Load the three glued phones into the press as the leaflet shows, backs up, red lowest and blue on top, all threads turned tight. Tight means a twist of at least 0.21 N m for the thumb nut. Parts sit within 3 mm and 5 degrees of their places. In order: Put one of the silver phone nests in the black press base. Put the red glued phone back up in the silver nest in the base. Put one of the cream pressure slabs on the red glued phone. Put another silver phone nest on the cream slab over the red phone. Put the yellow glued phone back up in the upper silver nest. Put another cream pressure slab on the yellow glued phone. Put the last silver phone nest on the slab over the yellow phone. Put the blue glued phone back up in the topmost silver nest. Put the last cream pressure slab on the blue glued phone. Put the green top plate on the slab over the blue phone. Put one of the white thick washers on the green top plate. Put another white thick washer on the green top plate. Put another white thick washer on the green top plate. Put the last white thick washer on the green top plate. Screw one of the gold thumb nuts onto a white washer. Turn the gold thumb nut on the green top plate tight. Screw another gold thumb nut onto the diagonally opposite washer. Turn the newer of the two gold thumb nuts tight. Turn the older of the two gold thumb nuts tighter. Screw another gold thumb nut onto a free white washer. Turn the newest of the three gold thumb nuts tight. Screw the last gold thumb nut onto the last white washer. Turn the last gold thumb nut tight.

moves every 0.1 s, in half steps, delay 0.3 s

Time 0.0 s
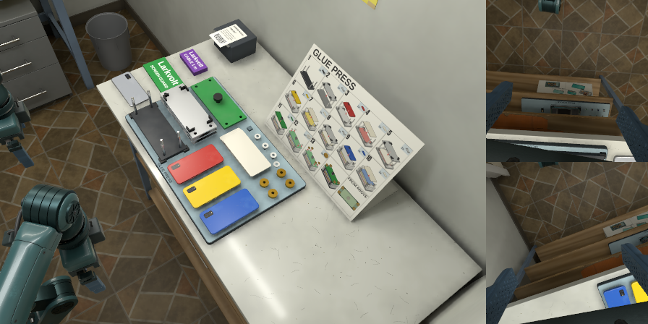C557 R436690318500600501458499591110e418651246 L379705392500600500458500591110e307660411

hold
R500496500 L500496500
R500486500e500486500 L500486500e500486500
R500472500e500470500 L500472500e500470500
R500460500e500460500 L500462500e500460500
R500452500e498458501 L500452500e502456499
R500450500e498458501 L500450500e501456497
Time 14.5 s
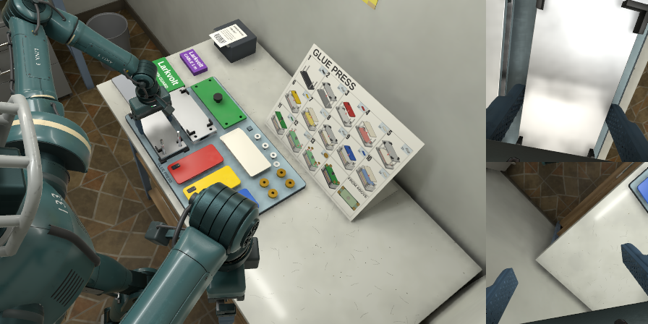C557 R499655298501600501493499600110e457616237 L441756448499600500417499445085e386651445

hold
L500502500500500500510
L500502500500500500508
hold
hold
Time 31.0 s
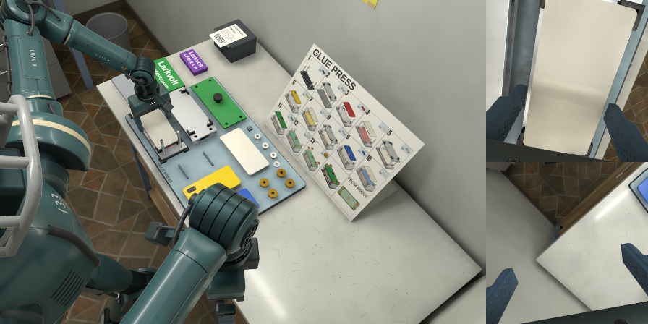C557 R499655298501600501493499600110e457616237 L441753448500600499416499445082e383651444

L504476502500500500514
L520470508
L540466516
L565466524
L582466532
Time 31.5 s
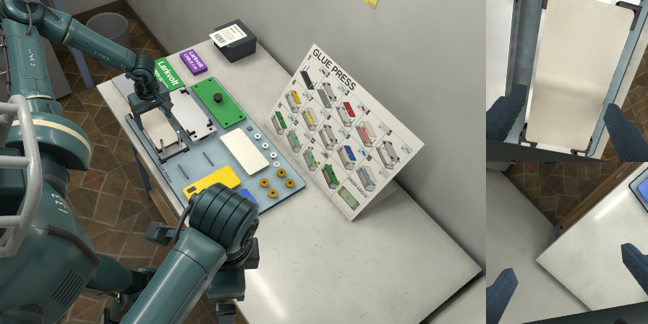C557 R499655298501600501493499600110e457616237 L441750448500600499416499445082e382650443

L585470532
L572474528
L549482520
L529488511
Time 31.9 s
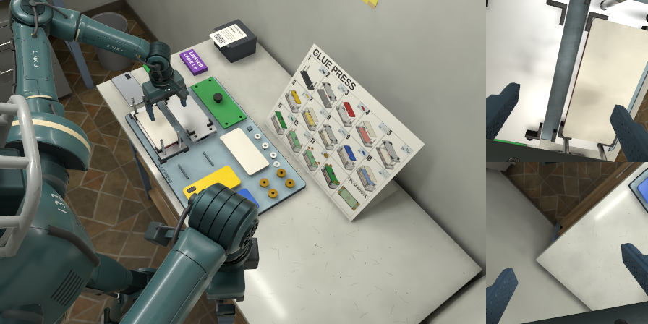C557 R499655298501600501493499600110e457616237 L455743454500600499416499445096e387656447

L513494505
hold
hold
L500500500
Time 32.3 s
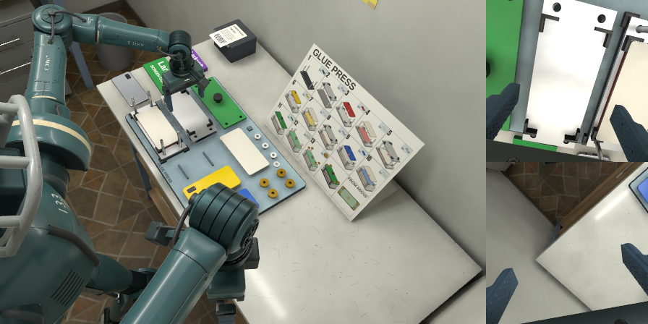C557 R499655298501600501493499600110e457616237 L466739459499600500416499445096e394665450

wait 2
L497508507
L493520514
L487538521
L486550522
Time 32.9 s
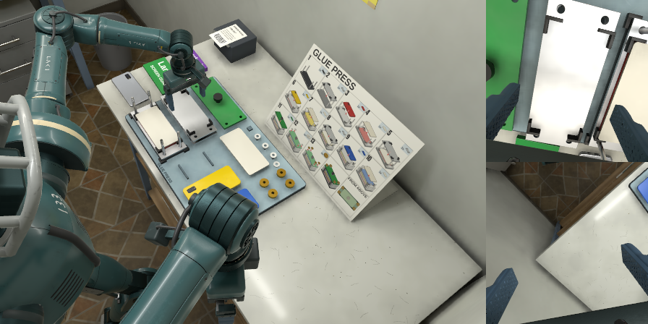C557 R499655298501600501493499600110e457616237 L467739459500600500416500445096e395665450

L490552514
L496546505
L500534500
L500520500
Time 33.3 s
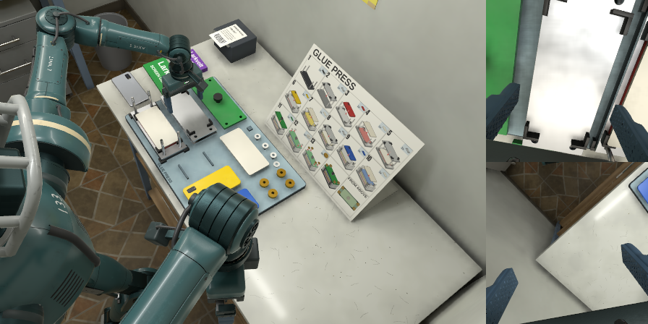C557 R499655298501600501493499600110e457616237 L464749463500600500416499445096e396666450

L500510500
hold
hold
L500500500500500500493
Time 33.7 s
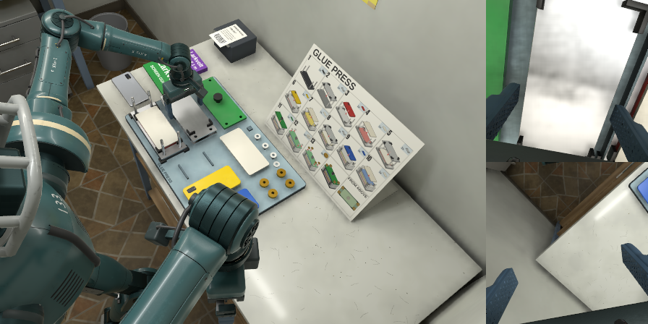C557 R499655298501600501493499600110e457616237 L464754463500600500416499445096e397668450

hold
hold
L500500500500500500493
hold
L500498500500500500493
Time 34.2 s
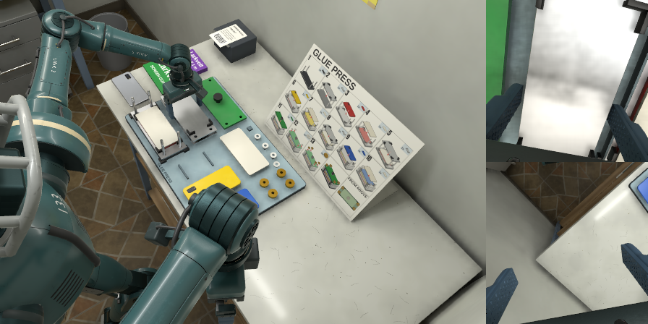C557 R499655298501600501493499600110e457616237 L464754463500600500416499445089e397668450

hold
hold
L500498500500500500504
L500488500
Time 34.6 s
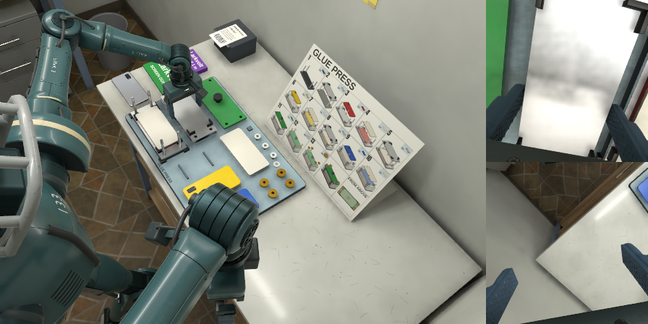C557 R499655298501600501493499600110e457616237 L464754463500600500416499445085e397668450

L500474500
L500450500
L499430498e479480495
L486422490e470472491
L469428480
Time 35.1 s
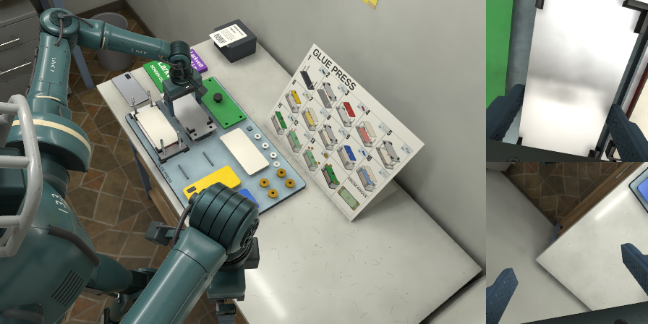C557 R499655298501600501493499600110e457616237 L464751463499600500416499445085e396667450

L444456463
L425482449
L425496449
L434502455
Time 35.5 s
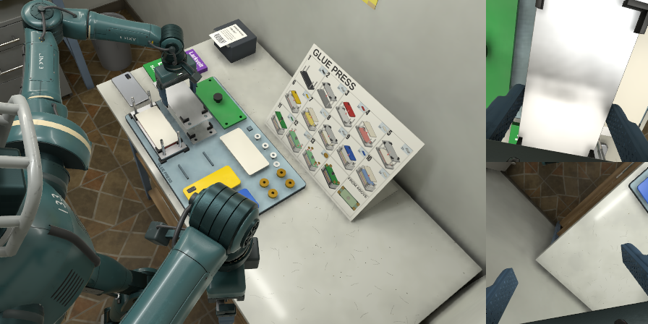C557 R499655298501600501493499600110e457616237 L459735460500600500416500445085e390660448

L455502470
L473500482
L489500491
hold
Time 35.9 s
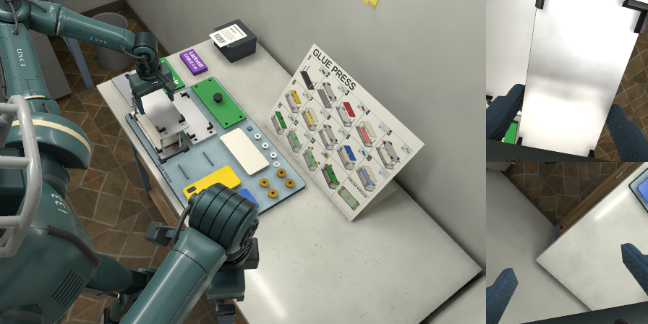C557 R499655298501600501493499600110e457616237 L444735450500600500417500445085e378648441

hold
hold
hold
L498506501
L498512501
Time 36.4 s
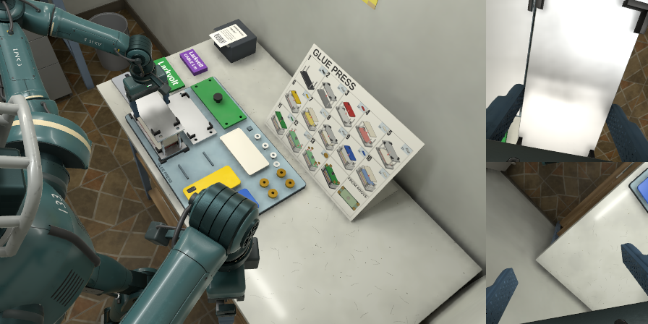C557 R499655298501600501493499600110e457616237 L442735448500600499416499445085e375646439

L500516500
L502516499
L502520499
L500524500
L500522500
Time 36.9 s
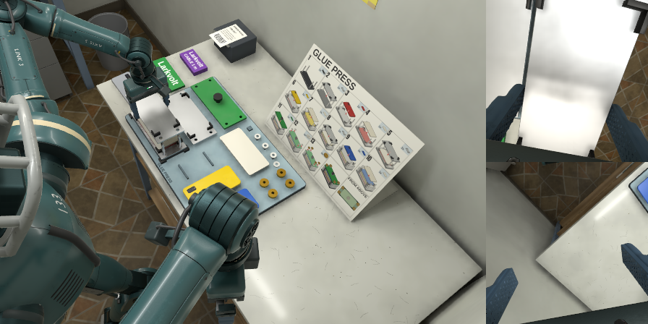C557 R499655298501600501493499600110e457616237 L441737448500600499416499445085e376646439

L500520500
hold
hold
hold
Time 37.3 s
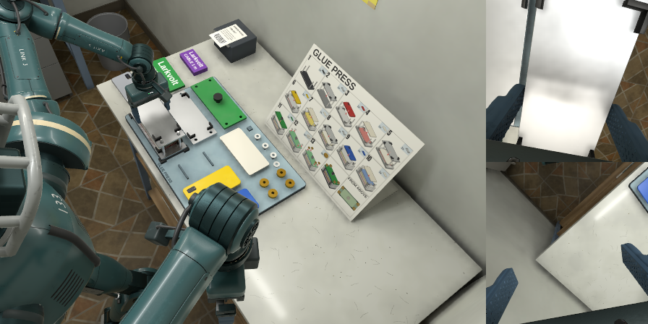C557 R499655298501600501493499600110e457616237 L442742448500600499416499445085e378648441

hold
hold
L500508500
L500520500
L500532500
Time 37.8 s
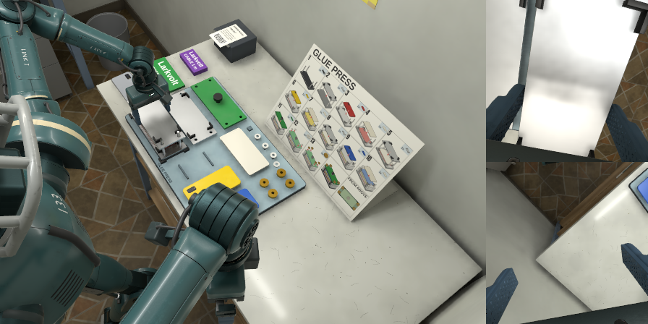C557 R499655298501600501493499600110e457616237 L442744448500600499416499445085e379648441

L499536498
L499528498e506518508
L500516500e503512505
Le501504502
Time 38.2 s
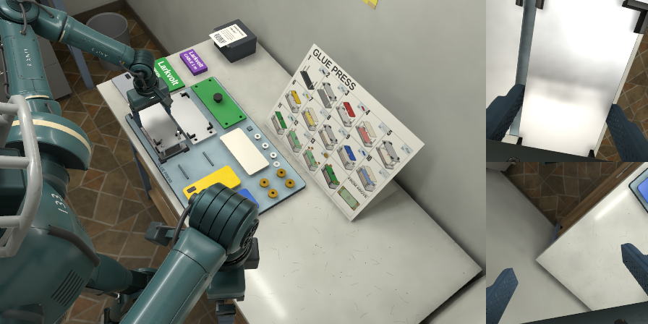C557 R499655298501600501493499600110e457616237 L441748448500600499416499445086e380650443

hold
L500500500
hold
L500502500500500500510
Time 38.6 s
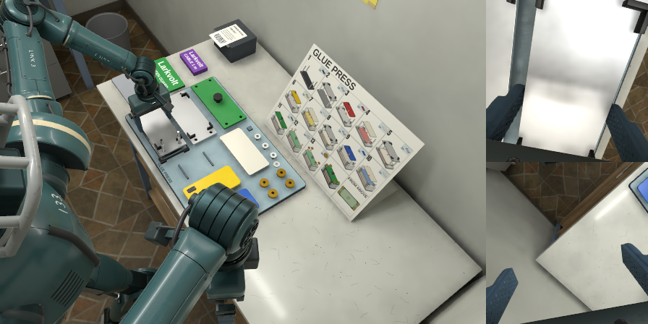C557 R499655298501600501493499600110e457616237 L441752448500600499416499445085e382652444

L500502500500500500508
hold
hold
L500498500
L500486500
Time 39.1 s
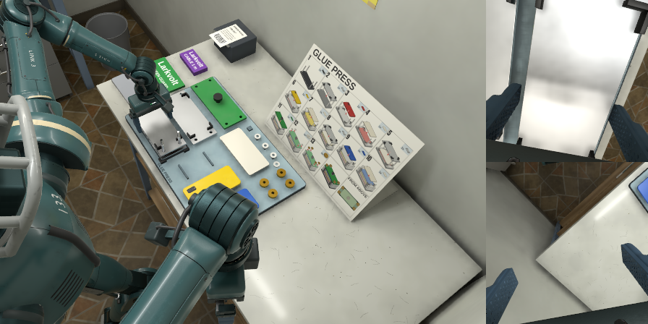C557 R499655298501600501493499600110e457616237 L441753448500600499416499445093e382653444

L500472500
L501446497500498500500
L507426493500494500500
L520420479500482500500
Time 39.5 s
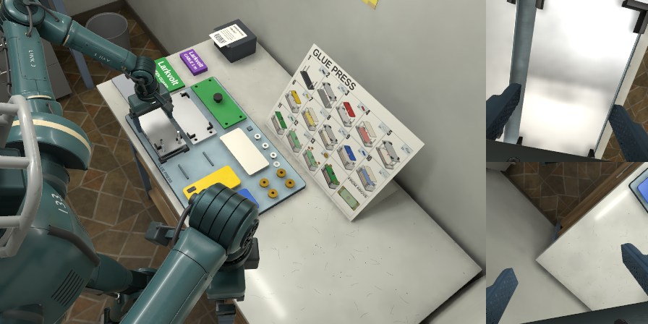C557 R499655298501600501493499600110e457616237 L441752448500600499416499445093e381652444

L531430464500470500493
L543462449500458500500
L552492441498450501495
L553510440498448501500
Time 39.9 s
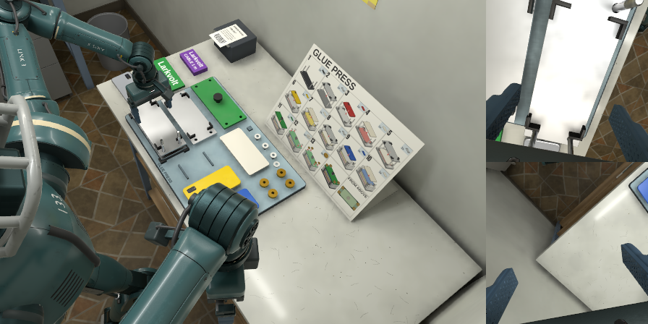C557 R499655298501600501493499600110e457616237 L444737446500600500420500439093e377648440

L555514439500446500500
L555516439500446500500
L555516441500446500500
L555514439500446500500
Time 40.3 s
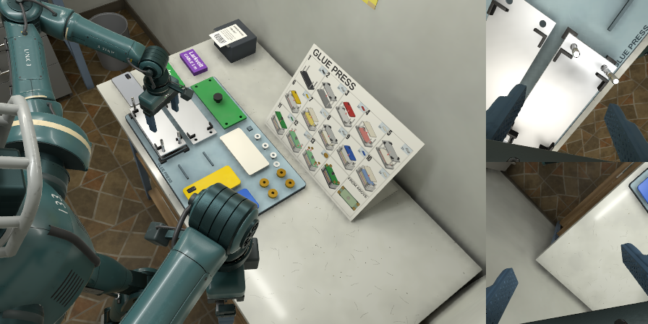C557 R499655298501600501493499600110e457616237 L454733434499600499446499416083e385651444

L555514439500446500500
L555514441500446500500
L556514440501446497500e577606489
L555514439502448499500e582588478
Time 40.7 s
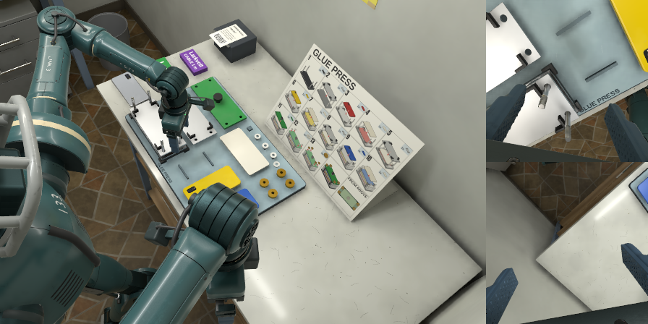C557 R499655298501600501493499600110e457616237 L466736421499600500484500401083e399669451

L553514440500448500500e581578470
L548514443500452500500
L541512453500460500500
L529506468500472500500
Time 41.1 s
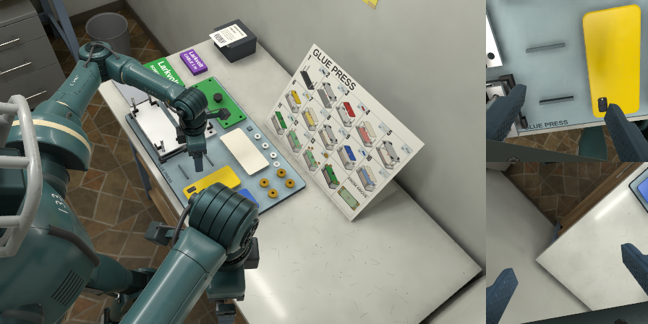C557 R499655298501600501493499600110e457616237 L479739407500600500524500403083e416692449

L517504479499482498500e522506490
hold
hold
L500500500500500500500
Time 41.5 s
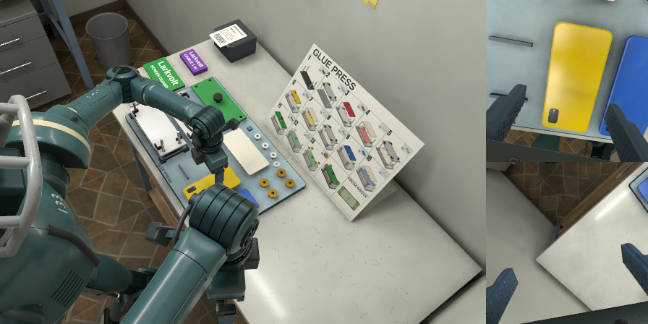C557 R499655298501600501493499600110e457616237 L488741397500600500552500415083e430703442

hold
hold
hold
L492510496
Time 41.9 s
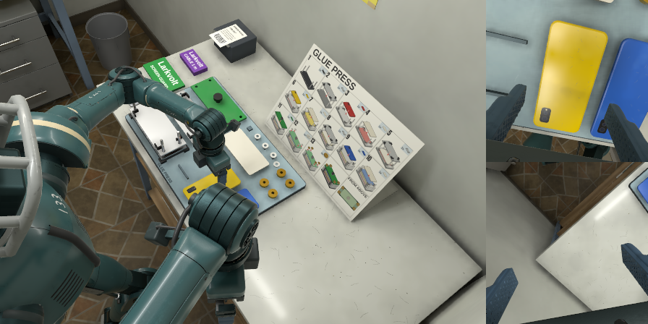C557 R499655298501600501493499600110e457616237 L489742396501600500555500417083e431703442

L484522491
L479540487
L479554487
L486550490
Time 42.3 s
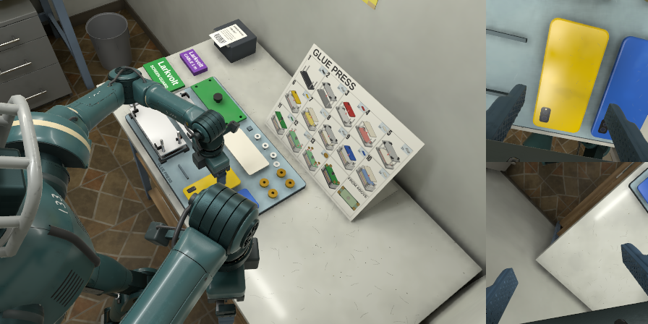C557 R499655298501600501493499600110e457616237 L488743395501600500555500416083e431703442

L495540496
L500530500
L500520500500500500493
L500510500
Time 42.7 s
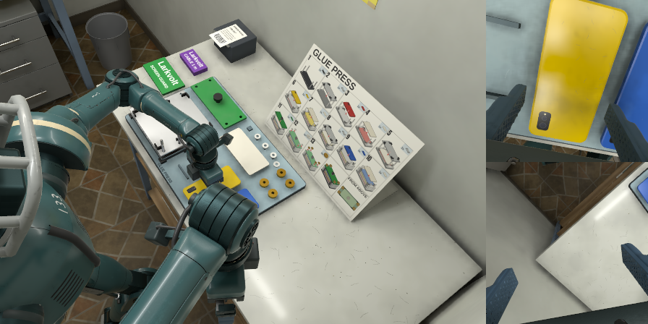C557 R499655298501600501493499600110e457616237 L484754393501600500555500416083e427706442

L500504500500500500493
L500500500
L500500500500500500493
hold
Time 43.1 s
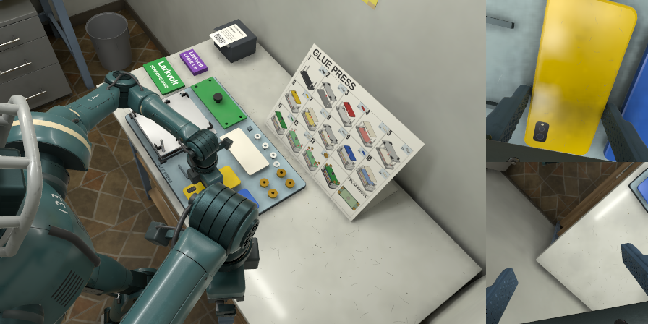C557 R499655298501600501493499600110e457616237 L484757393501600500555500416074e426707442

L500498500
L500486500
L498470501
L496444508500506500500
L488426518500514500500
